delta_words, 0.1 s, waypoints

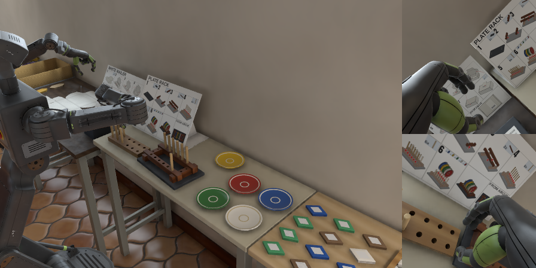R -370 830 1581, -1 100 0, 77 1 64, 37, tips 15 21 124, 23 72 125, 7 73 125, -10 40 66, -21 39 60. L -610 652 1845, 16 98 8, -86 18 -48, 44, tips 15 -17 124, 24 -76 126, 6 -76 125, -10 -40 66, -22 -39 59. Base. Camera 998, -2 49 87, 100 3 0

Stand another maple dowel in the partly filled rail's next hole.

R left 49 down 18 away 52 tipaway 0 open 1t500500500i500500500m500500499r500500500l501500499 L right 0 tipaway 0 open 1t500501500i500500499m500500500r500500500l501500500 B500501500
